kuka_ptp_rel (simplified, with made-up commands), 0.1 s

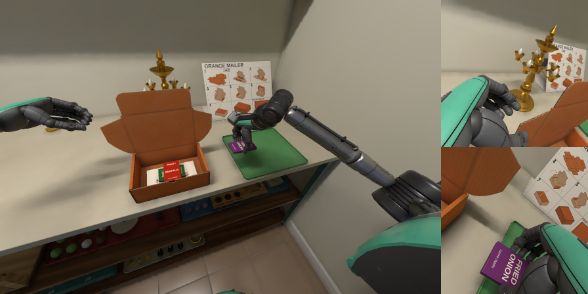R joints 43 58 -29 119 48 -82 39, 519 -255 933, -1 0 -100, 100 2 -1, 49, tips 15 14 124, 21 79 125, 4 79 125, -13 78 121, -27 76 109. L joints 47 21 6 86 72 -82 19, 611 195 1046, -4 -84 -53, -99 12 -11, 31, tips 15 -24 124, 21 -70 125, 4 -70 125, -12 -71 122, -28 -73 109. Torso joints 228. Base. Head -19 33. Camera 147 -29 1287, 70 -28 -66, -33 -94 5

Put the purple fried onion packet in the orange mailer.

R: PTP_REL {A1 0.95, A2 -1.84, A3 -1.29, A4 0.55, A5 -1.48, A6 -1.55, A7 1.25}
R: GRIP(34.6)
L: PTP_REL {A1 -0.42, A2 -1.15, A3 -1.16, A4 0.29, A5 -0.86, A6 1.18, A7 0.53}
L: GRIP(31.0)
